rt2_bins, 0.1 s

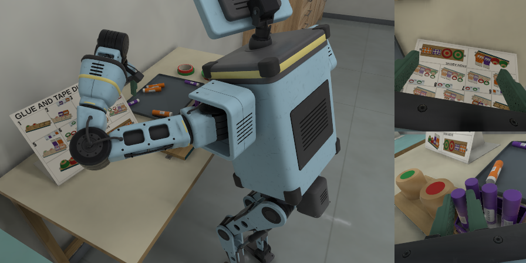R 370 -55 102, 49 84 -25, 86 -51 0, 18. L 394 341 307, 20 1 -98, 0 100 1, 110. Base. Camera -361 750 833, 54 -55 -64, -73 -68 -3

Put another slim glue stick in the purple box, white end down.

0 128 128 127 128 128 128 179 128 128 128 128 128 128 0 128 128 128
